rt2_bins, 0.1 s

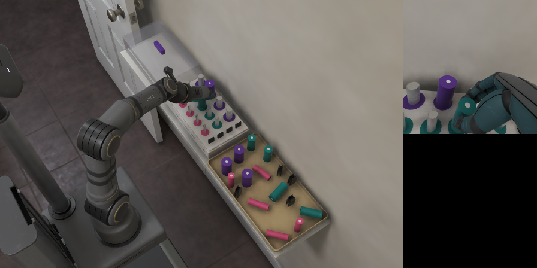R 507 187 108, 24 38 -90, 86 -52 1, 25, tips 13 20 105, 18 56 106, 4 57 105. Base. Camera 12 -651 1347, 28 48 -83, 83 -56 -4

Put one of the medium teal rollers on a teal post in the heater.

0 129 113 132 127 129 119 147 128 127 128 128 130 128 128 130 128 128 128 128
